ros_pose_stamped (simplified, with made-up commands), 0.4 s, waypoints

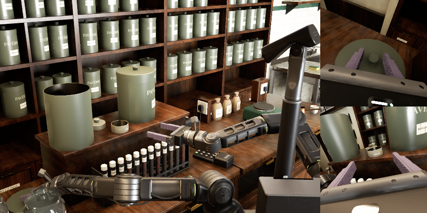R 389 426 304, 46 89 0, 89 -46 0, 102. L 253 976 46, 36 80 -47, 91 -42 -2, 52. Camera -1006 340 907, 94 5 -33, 5 -100 0
right_pose: {position: {x: 0.3886, y: 0.4262, z: 0.3040}, orientation: {x: -0.606, y: -0.366, z: -0.604, w: 0.366}}
right_gripper: {position: 0.1018}
left_pose: {position: {x: 0.2531, y: 0.9762, z: 0.0459}, orientation: {x: -0.727, y: -0.456, z: -0.428, w: 0.284}}
left_gripper: {position: 0.0524}

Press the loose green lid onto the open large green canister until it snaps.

right_pose: {position: {x: 0.3885, y: 0.4259, z: 0.3040}, orientation: {x: -0.606, y: -0.368, z: -0.603, w: 0.366}}
left_pose: {position: {x: 0.2531, y: 0.9762, z: 0.0419}, orientation: {x: -0.723, y: -0.459, z: -0.438, w: 0.275}}
left_gripper: {position: 0.0124}
